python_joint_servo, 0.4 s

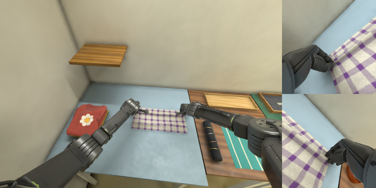R joints 64 29 -105 58 40 -29 66, 637 -213 21, 2 0 -100, 100 2 2, 0, tips 12 53 98, 18 40 105, 4 33 100, -11 39 103, -24 40 92. L joints 36 4 -39 54 2 -50 39, 632 80 19, 1 0 -100, -100 -2 -1, 0, tips 13 -35 104, 18 -42 106, 4 -40 105, -11 -38 102, -23 -40 92. Torso joints 834. Base. Camera 136 7 706, 69 6 -72, 9 -100 0
right.servo_j([1.122, 0.513, -1.824, 1.019, 0.698, -0.508, 1.154])
right.gripper.move(0.000)
right.move_thumb(0.012, 0.053, 0.098)
right.move_index(0.018, 0.040, 0.105)
right.move_middle(0.004, 0.033, 0.100)
right.move_ring(-0.011, 0.039, 0.103)
right.move_little(-0.024, 0.040, 0.092)
left.servo_j([0.635, 0.068, -0.675, 0.936, 0.032, -0.879, 0.674])
left.gripper.move(0.000)
left.move_thumb(0.013, -0.035, 0.104)
left.move_index(0.018, -0.042, 0.106)
left.move_middle(0.004, -0.040, 0.105)
left.move_ring(-0.011, -0.038, 0.102)
left.move_little(-0.023, -0.040, 0.092)
torso.move(0.834)
base.move(0.000, 0.000, 0.000)

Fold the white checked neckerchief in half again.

right.servo_j([1.116, 0.477, -1.829, 0.946, 0.738, -0.479, 1.116])
right.move_thumb(0.018, 0.072, 0.082)
right.move_index(0.015, 0.020, 0.094)
right.move_middle(0.004, 0.032, 0.099)
left.servo_j([0.665, 0.047, -0.674, 0.857, 0.034, -0.836, 0.669])
left.move_thumb(0.020, -0.073, 0.078)
left.move_index(0.015, -0.017, 0.091)
left.move_middle(0.004, -0.028, 0.098)
